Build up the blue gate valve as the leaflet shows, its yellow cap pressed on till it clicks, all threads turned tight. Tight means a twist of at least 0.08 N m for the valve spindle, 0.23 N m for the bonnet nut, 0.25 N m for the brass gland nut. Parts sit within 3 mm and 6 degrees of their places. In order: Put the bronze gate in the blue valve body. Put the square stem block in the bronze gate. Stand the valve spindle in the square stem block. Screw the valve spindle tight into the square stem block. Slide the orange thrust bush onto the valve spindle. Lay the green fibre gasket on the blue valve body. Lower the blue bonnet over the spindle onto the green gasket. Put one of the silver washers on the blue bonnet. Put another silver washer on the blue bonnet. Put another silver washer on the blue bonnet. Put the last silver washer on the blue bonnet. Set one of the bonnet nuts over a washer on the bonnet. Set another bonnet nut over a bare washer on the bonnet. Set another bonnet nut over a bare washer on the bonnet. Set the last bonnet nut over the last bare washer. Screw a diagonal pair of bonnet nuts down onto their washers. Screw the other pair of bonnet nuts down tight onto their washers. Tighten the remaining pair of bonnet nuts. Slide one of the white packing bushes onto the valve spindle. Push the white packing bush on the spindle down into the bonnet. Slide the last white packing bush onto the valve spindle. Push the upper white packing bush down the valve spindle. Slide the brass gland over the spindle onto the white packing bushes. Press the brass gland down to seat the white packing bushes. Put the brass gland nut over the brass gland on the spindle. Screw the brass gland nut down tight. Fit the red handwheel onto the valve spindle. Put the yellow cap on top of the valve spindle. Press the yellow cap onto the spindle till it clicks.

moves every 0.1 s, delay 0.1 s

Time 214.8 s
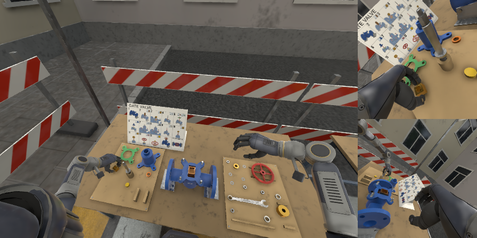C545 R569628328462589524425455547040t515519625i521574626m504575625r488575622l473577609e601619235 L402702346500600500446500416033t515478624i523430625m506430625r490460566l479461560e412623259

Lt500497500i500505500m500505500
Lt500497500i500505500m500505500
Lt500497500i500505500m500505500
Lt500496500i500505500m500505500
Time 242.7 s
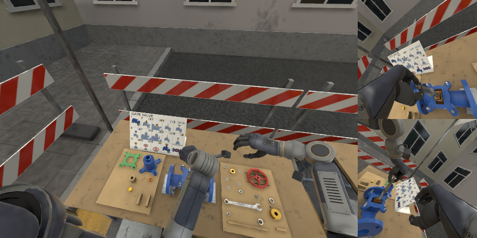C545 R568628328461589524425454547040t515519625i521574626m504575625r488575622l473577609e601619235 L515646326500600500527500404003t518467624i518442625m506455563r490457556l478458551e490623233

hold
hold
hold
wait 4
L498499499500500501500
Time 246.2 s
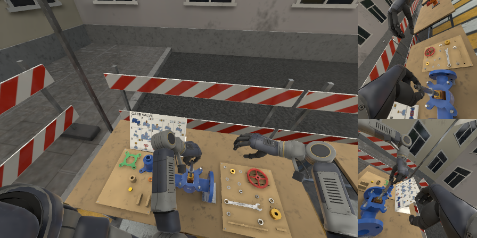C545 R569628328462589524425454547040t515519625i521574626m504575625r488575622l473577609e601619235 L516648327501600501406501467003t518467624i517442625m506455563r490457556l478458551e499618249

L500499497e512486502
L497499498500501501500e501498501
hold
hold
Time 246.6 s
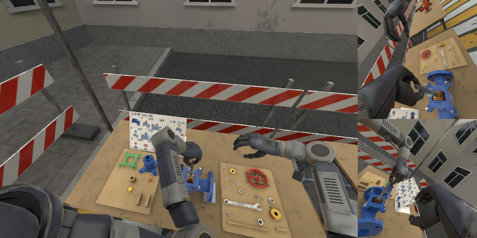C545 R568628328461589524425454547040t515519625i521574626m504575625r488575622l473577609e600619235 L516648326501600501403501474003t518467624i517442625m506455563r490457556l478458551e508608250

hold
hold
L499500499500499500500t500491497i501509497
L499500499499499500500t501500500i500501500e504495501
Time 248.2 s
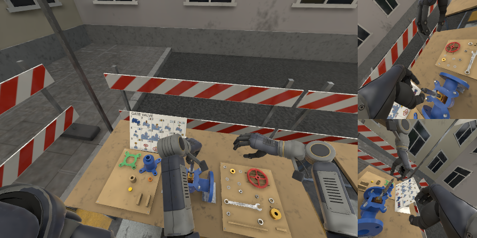C545 R568628329461589524425454547040t515519625i521574626m504575625r488575622l473577609e601619235 L516635326500600500436500423016t516475624i515432625m507456571r490460565l479461559e509606235

L482469501500494500500m500500502e504498516
L478471502500492500500
L479476502500492500500m500500502
L483481502500493500500
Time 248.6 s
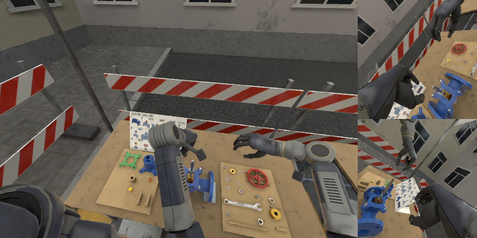C545 R568628328461589524425454547040t515519625i521574626m504575625r488575622l473577609e601619235 L509622327500600500444500417015t515474624i515432625m507456573r490460566l478461560e511604242

L489487501500495500500
L494494499
hold
L499499499
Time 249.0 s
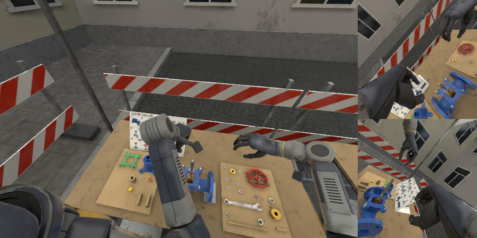C545 R568629328461589524425454547040t515519625i521574626m504575625r488575622l473577609e601619235 L504616327500600500450500413015t515474624i515432625m507457574r490460566l478461560e513601244

hold
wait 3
L498501498
L499504497e496506499
L500507496e493510498
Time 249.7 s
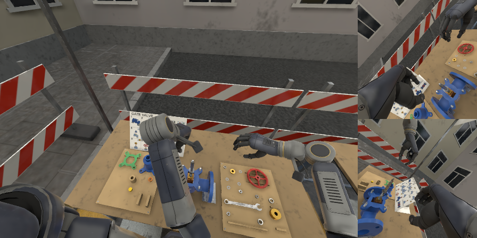C545 R568629328461589524425454547040t515519625i521574626m504575625r488575622l473577609e601619235 L504616327500600500450500413015t515474624i515432625m507457574r490460566l478461560e513602244

L500509495499500500500e491513496
L499512494e487515495
L499515493499499500500e484518493
L498516492e480521492
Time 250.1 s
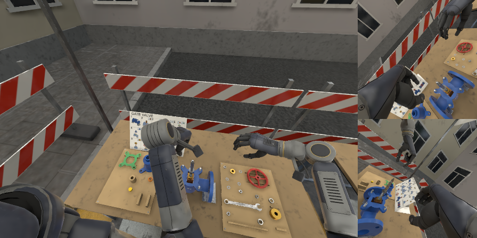C545 R568628328461589524425454547040t515519625i521574626m504575625r488575622l473577609e601619235 L505620326499600499450499413015t515474624i515432625m507457574r490460566l478461560e509607242

L497518492499500500500e477523493
L496519492e473524493
L495519491499500500500e469525493
L492519491499499501500e465525494
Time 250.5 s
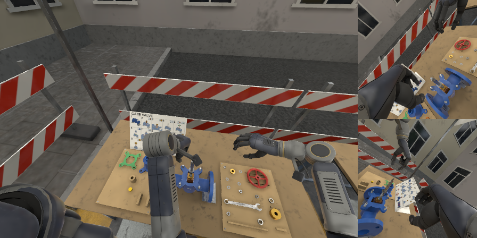C545 R568628328461589524425454547040t515519625i521574626m504575625r488575622l473577609e601619235 L504628323499600498451498413015t515474624i515432625m507457574r490460566l478461560e499617239

L491518492e461524496
L490517493e458522499
L488515494e456520502
L487513495e454517505
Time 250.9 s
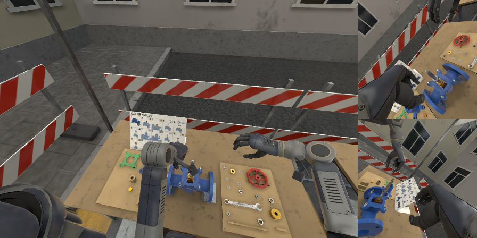C545 R568628329461589524425454547040t515519625i521574626m504575625r488575622l473577609e601619235 L501637319498600497452496413015t515474624i515432625m507457574r490460566l478461560e481628237

L486511497500499500500e452513507
L486508498e452510511
L486505499e453507514
L487503501e454504516
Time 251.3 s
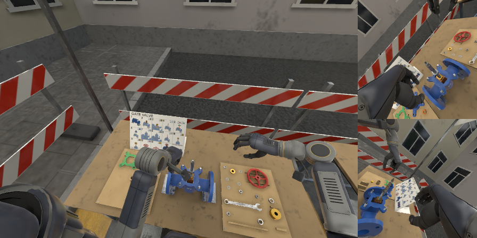C545 R569628329461589524425454547040t515519625i521574626m504575625r488575622l473577609e601619235 L496642318498600497452496412015t515474624i515432625m507457574r490460566l478461560e459635240

L488500502501500499500e456500518
L489497503e459497520
L489496502e461494521
L492494503501501499500e464491522
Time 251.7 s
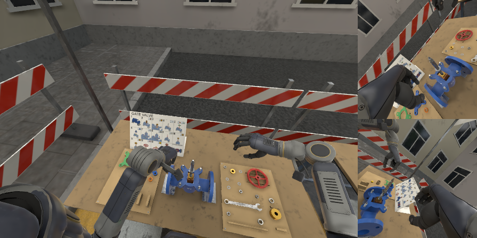C545 R569628328461589524425454547040t515519625i521574626m504575625r488575622l473577609e601619235 L491642319498600498452497412015t515474624i515432625m507457574r490460566l478461560e440635248

L493493503e468490522
L494492503e473489522
L496492503501501500500e477488521
L497492502e480489518
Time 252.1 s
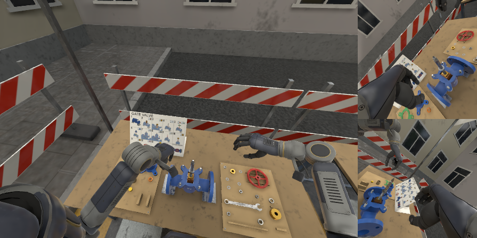C545 R569628328462589524425454547040t515519625i521574626m504575625r488575622l473577609e601619235 L488639321499600499452499412015t515474624i515432625m507457574r490460566l478461560e425630258

L498493501e483490516
L499494501500501499500e487491514
L499494501e490493510
L499496500e493494507
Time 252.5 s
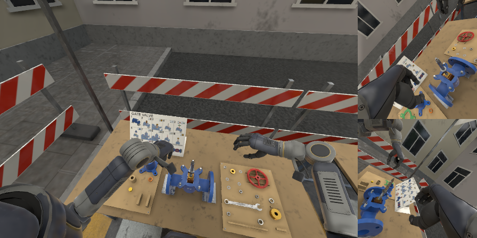C545 R569628328462589524425454547040t515519625i521574626m504575625r488575622l473577609e601619235 L487636322500600500450499413015t515474624i515432625m507457574r490460566l478461560e418626265

L499498499e496497504
L499499499e498499502
hold
hold
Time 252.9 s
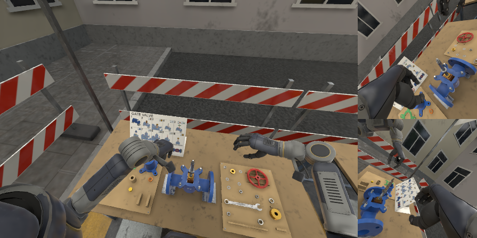C545 R569628328462589524425455547040t515519625i521574626m504575625r488575622l473577609e601619235 L487635323500600499450499413015t515474624i515432625m507457574r490460566l478461560e416624267

hold
hold
L505499500501493500500
L512499501501486500500
L520499502500479500500
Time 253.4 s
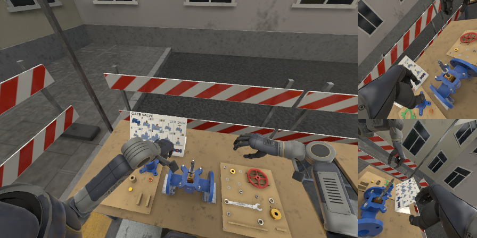C545 R569628328462589524425455547040t515519625i521574626m504575625r488575622l473577609e601619235 L489635323500600500457500410015t515474624i515432625m507457574r490460566l478461560e418624268

L524499503500473500500
L526498504500471500500e537496539
L526498504500471500500e538492539
L521498502501478500500e532493527
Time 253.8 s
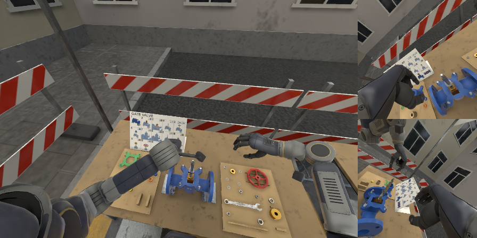C545 R569628328462589524425455547040t515519625i521574626m504575625r488575622l473577609e601619235 L499634325500600500496500400015t515474624i515432625m507457574r490460566l478461560e431625281

L514499499501487500500e521495515
L509499499500491500500
L508499500500492499500
L512495502501493498500e527508492
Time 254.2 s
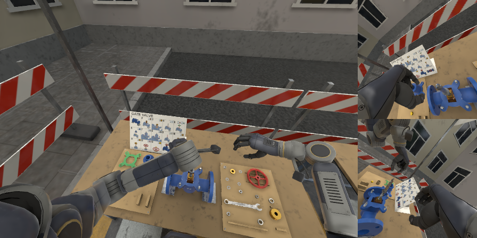C545 R569628328462589524425454547040t515519625i521574626m504575625r488575622l473577609e601619235 L506634326500600500517500402015t515474624i515432625m507457574r490460566l478461560e443623289

L511497501501492499500e539520470
L512506497500492501500e536516470
L519508495500493501500e530505484
L518505496500496500500e521500494
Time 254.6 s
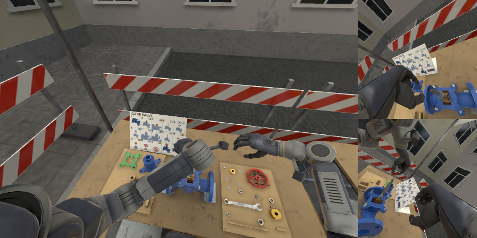C545 R568628328461589524425454547040t515519625i521574626m504575625r488575622l473577609e601619235 L512634326500600500529500404015t515474624i515432625m507457574r490460566l478461560e456627281

L510502498500499500500
L503500499
hold
hold
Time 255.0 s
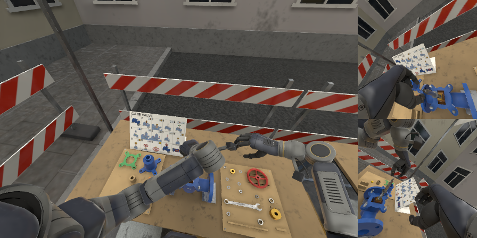C545 R568628328461589524425454547040t515519625i521574626m504575625r488575622l473577609e601619235 L516635325500600500531500405015t515474624i515432625m507457574r490460566l478461560e462627280

hold
hold
L499500499
hold
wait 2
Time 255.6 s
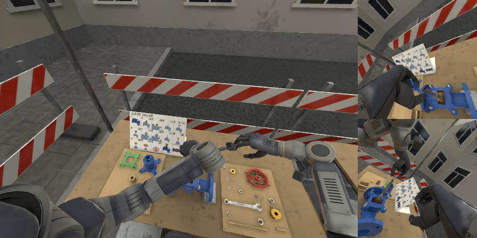C545 R569628328461589524425454547040t515519625i521574626m504575625r488575622l473577609e601619235 L516635325500600500531500405015t515474624i515432625m507457574r490460566l478461560e462627280

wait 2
L499505499500498500500t500498500i500503500
L499511499500496500500t501491498i501509498m500500498r500499498l501499498
L499517499500495500500t500496499i500504499m499500500r500499500l501500500
L499520499500494500500t500502501i500498501r500500501
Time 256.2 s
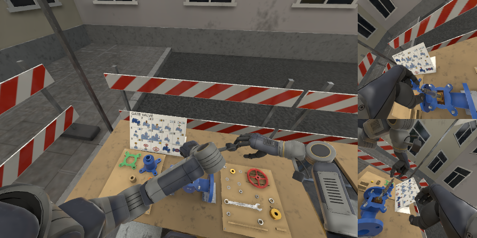C545 R569628328461589524425454547040t515519625i521574626m504575625r488575622l473577609e601619235 L516638325500600500534500406011t515472624i515435625m507456574r490460565l479461559e462628279

L499519499500494499500i499495501m500500501l500500501
L499515499500495499500
L498509499500497500500
L499504500
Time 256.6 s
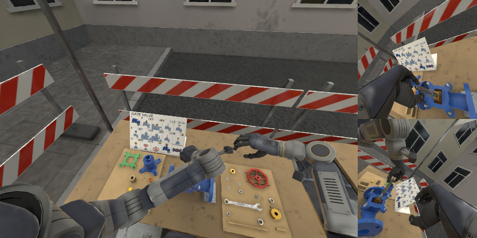C545 R569628328461589524425454547040t515519625i521574626m504575625r488575622l473577609e601619235 L516646325500600500542500409013t515473625i515434625m506456574r490460566l479461560e461629276

hold
hold
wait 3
L498499499t500493500i500504501
hold
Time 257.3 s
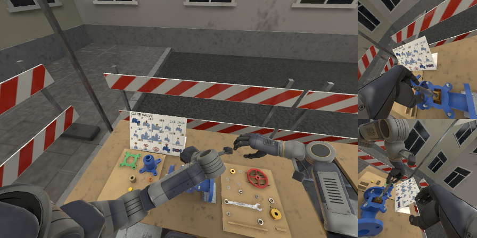C545 R569628328461589524425454547040t515519625i521574626m504575625r488575622l473577609e601619235 L517647326500600500543500410014t515473625i515433625m506456574r490460566l479461560e461629276

Lt500493500i501505500
Lt500499499i501508499
L498500499501501500500
L498500499501505500500t500497499i500502499
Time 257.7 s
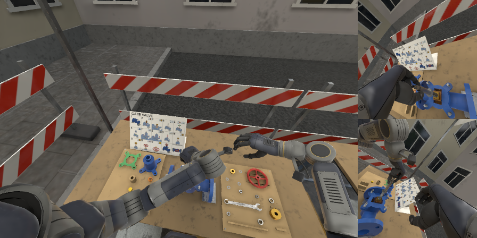C545 R569628328461589524425454547040t515519625i521574626m504575625r488575622l473577609e601619235 L516647326500600500543500409005t515468625i516440626m506456574r490460566l479461560e461629276

L499500499500522500500t501487497i501506498m500500499r500500499l500500499
L499500499499541500500t501480494i502513495m500500497r500500497l500500497
L499500499500550500500t501478493i503519493l501500497
L499500500500553500500t501480493m500500497r500500497
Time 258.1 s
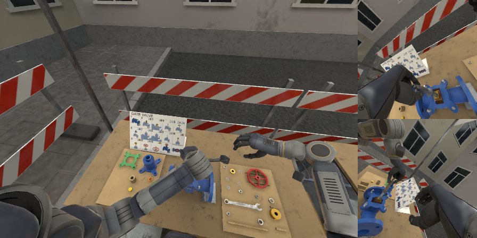C545 R568628328461589524425454547040t515519625i521574626m504575625r488575622l473577609e601619235 L516648326500600499501499400002t516465624i516440625m507456572r490460564l479461558e455632270

L499500500500553500500m500500497r500500497l501499498
L500500500500552499500i504520492m500500497l501500498
L500500500500552499500m500500497r500500497l500500498
L500500500500553499500m500500497r500500497l500500498
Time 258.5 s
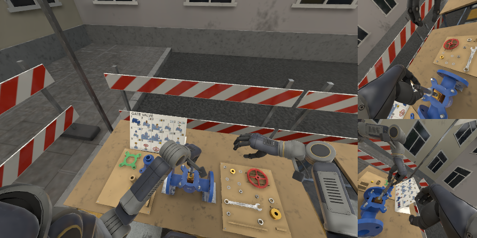C545 R569628329461589524425454547040t515519625i521574626m504575625r488575622l473577609e601619235 L517648326499600500428499430002t516465624i517440625m507456569r490460561l479460555e448634262

L500500500500553500500e491489536
L500500499500553500500i501519492m500500497r500499497l500499498
L499500499500553500500
L499500498500553500500m500500497l500499498
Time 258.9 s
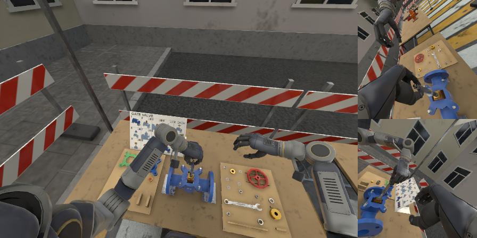C545 R569628328462589524425455547040t515519625i521574626m504575625r488575622l473577609e601619235 L517648326499600501400499504002t516465624i516440625m507456565r490459558l479460553e445630276

L500500498499553500500
L500500498499553500500m500499498r499499499l500499499
L500500498500553500500
L499500498500549500500
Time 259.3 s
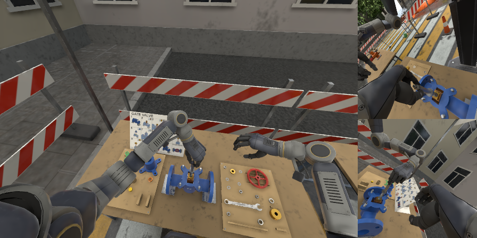C545 R569628328462589524425455547040t515519625i521574626m504575625r488575622l473577609e601619234 L517648325500600500434500575002t516465624i516440625m507455563r490459556l478459551e448618295

L499499499500530500500r500498499
L499499499
hold
hold
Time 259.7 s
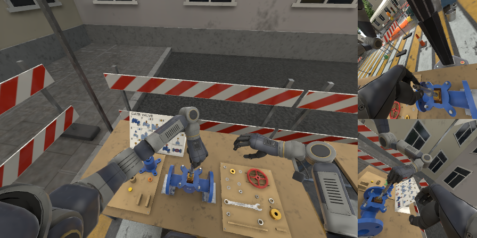C545 R568628328461589524425454547040t515519625i521574626m504575625r488575622l473577609e600619234 L517648325500600500466500594003t516465624i516440625m507455562r490457556l478458551e455610304

L499499499500500500500
hold
hold
hold
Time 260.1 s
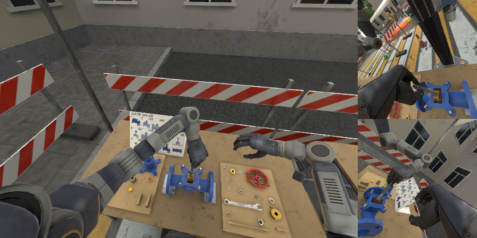C545 R569628328461589524425454547040t515519625i521574626m504575625r488575622l473577609e601619234 L517648325500600500466500594003t516465624i516440625m507455562r490457555l478458551e455610304

Lt500485495i503515495
L498500499500499500500t500495499i501505499
L498500499500498500500t500501500i500499500
L499500499500493500500t500502500i499498500
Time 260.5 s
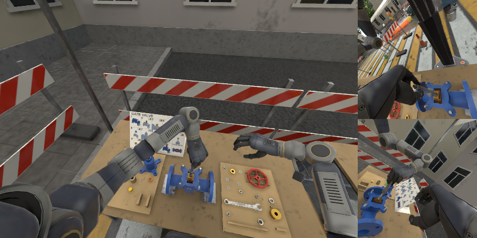C545 R569628328461589524425454547040t515519625i521574626m504575625r488575622l473577609e601619234 L517648325500600500465500594004t516466625i516439626m507455562r490457555l478458551e455610304

L499500499500476500500t500503500i499497500
L498500499501458500500t500504500i499496500
L498500499501450500500t500505500m500501505r500502504l500502504e476529466
L498499499500448499500t499504500m500501504l500501503
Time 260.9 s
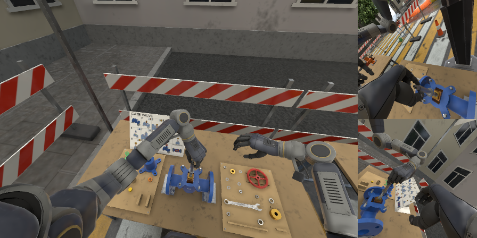C545 R568629328461589524425454547040t515519625i521574626m504575625r488575622l473577609e601619234 L517648325499600501427499568010t516470625i515436626m507455563r490457556l478458551e450617297

L498499500500448499500t499502500i500499500m500501508r500502507l501502506
L499499500500448500500m500500505r500500504l501500503
L499499499500448500500r500500502l500500503
L499500499500449500500m499500502r500500502l500500502
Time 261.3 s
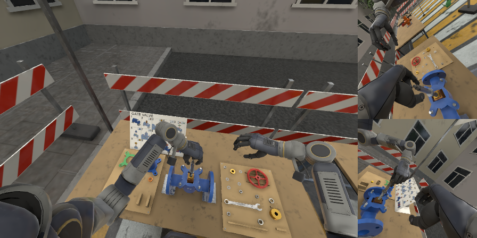C545 R569628328461589524425454547040t515519625i521574626m504575625r488575622l473577609e601619234 L517648326500600500400500495013t515473625i515434626m507456570r490459562l479460557e445629279

L498500499500449500500m499501503
L498500499500448500500m500500502r500500502
L499500498500448501500m500500502r500500502l501500501
L499500498500449501500
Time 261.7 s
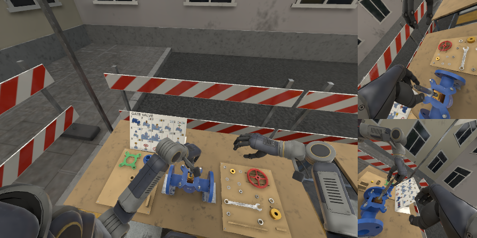C545 R569628328461589524425454547040t515519625i521574626m504575625r488575622l473577609e601619235 L516648326500600499434500425013t515473625i515434626m506457573r490459564l478461558e447634262

L499500498501449501500r500501501
L500500499501448501500
L500500499500448500500
L499500499500451500500
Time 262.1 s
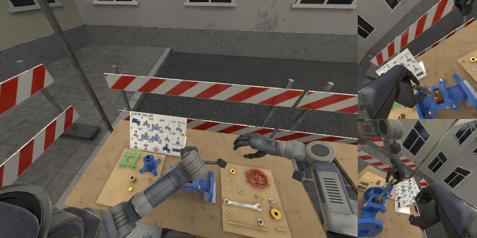C545 R569628329462589524425455547040t515519625i521574626m504575625r488575622l473577609e601619235 L516648326501600500507500400013t515473625i515434626m506457574r490460566l479460559e453633267

L499499498500470501500
L500498498500490501500
hold
hold
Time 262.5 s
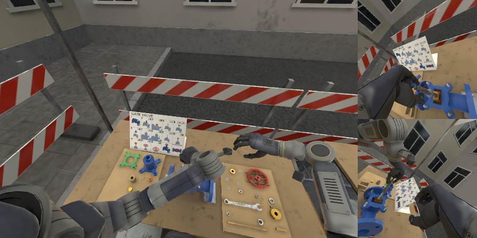C545 R568628328461589524425454547040t515519625i521574626m504575625r488575622l473577609e600619234 L516648325500600501543501410013t515473625i515434626m506457574r490460566l479460559e461630275

hold
hold
hold
L499500499
hold
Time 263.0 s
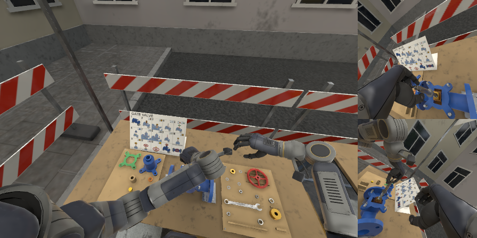C545 R569628328461589524425454547040t515519625i521574626m504575625r488575622l473577609e601619235 L516648325500600501543501410013t515473625i515434626m506457574r490460566l479460559e461630275

L498501499
hold
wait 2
Lt500494500i501506500
L500499499
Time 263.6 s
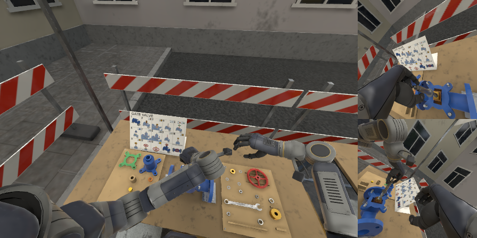C545 R569628328461589524425454547040t515519625i521574626m504575625r488575622l473577609e601619235 L516648325500600501542500409013t515473625i515434626m506457574r490460566l479460559e461630275

Lt500494500i500507500
L499499499t500494500i500506500
L498499499500501500500t500498499i500502499
L498499499500505500500t501491497i502509497m500500499r500500499
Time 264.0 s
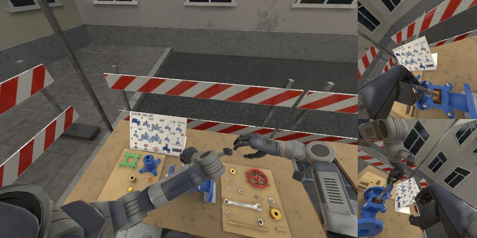C545 R569628328461589524425454547040t515519625i521574626m504575625r488575622l473577609e601619235 L516648325500600501542501409005t515468625i515440626m506457574r490460566l479460559e461630275

L499500500499522500500t502484494i503516494m500500497r500500497l500500497e483505492
L499500500499541500500t502479492i503520492
L498500499500550499500m500500497r500500497
L499499499501552499500i504520492m500500497r500500497l501499498
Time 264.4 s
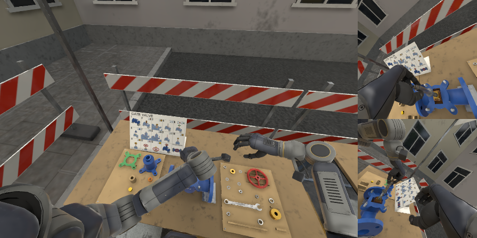C545 R568628328461589524425454547040t515519625i521574626m504575625r488575622l473577609e600619234 L516649326499600499510499401002t516466624i516441626m506457572r490460563l479460557e454632270

L500499500501553500500m500500497l501499498
L500500500500553500500m500500497r500500497l501499498
L500500500500552499500m500500497l500500498
L500499500500552499500t501481493i501521491m500500497r500499497l500500498
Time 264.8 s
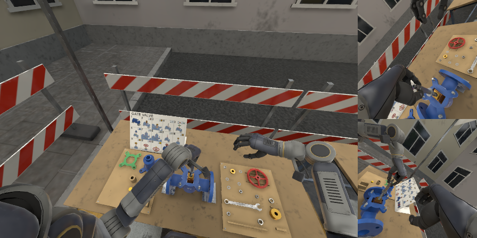C545 R569628328461589524425454547040t515519625i521574626m504575625r488575622l473577609e601619235 L517649326499600500435499424002t516466624i519441626m506457568r490460560l479459554e448634262

L499499499500553500500e490489538
L499500499500553500500t502481493m500499497l500499498
L499500499500553500500
L500499498500553500500t504481493r499499499
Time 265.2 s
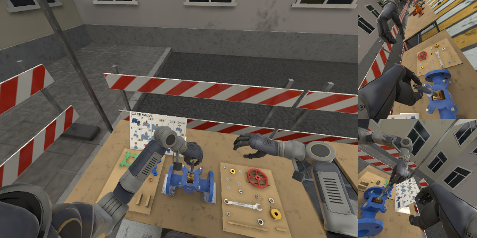C545 R569628328462589524425454547040t515519625i521574626m504575625r488575622l473577609e601619235 L517649326500600500400500493002t514466624i521442626m506456565r490459558l479459552e444630276

L500499498499553500500
L500499498499553500500
L499499498500553500500t504480493m500499499r500499499
L499499498500549500500
